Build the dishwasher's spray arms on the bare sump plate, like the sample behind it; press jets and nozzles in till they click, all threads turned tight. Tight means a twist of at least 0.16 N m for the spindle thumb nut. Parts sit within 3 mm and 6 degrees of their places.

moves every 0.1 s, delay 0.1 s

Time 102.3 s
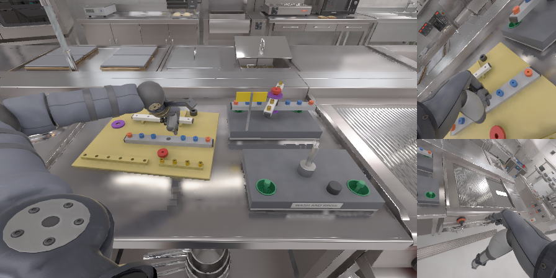C539 R629536250500600500566500575096t515488623i521606624m504606625r487607622l472604602e620533165 L471610393500600500485500401000t521456580i517452624m506456575r490460566l477462559e400553324 E541539

L498514497
L498512497
L498513497
L498514497
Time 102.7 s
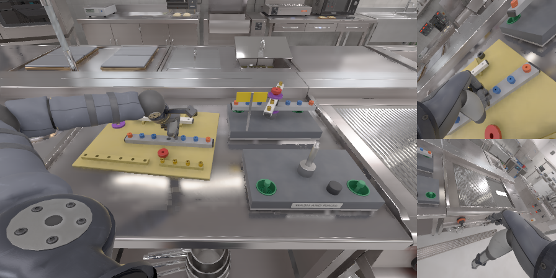C539 R629536250500600500566500575096t515488623i521606624m504606625r487607622l472604602e620533166 L471614393501600501485501401000t521456580i517453624m506456575r490460566l477462559e400552325 E541539

L499512498
L500502500
L501491502i500499500
L502483503
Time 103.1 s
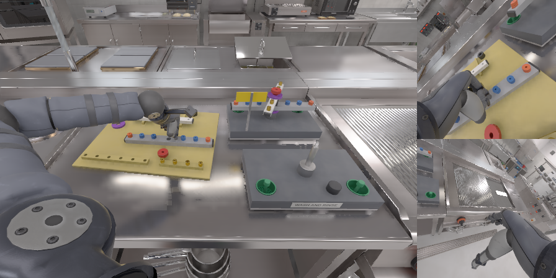C539 R630536250500600500566500575096t515488623i521606624m504606625r487607622l472604602e620533166 L471613393500600501485501401000t521456580i517452625m506456575r490460566l477462559e400552324 E541539

L501481501
L500489500i500502500
L500496500
hold
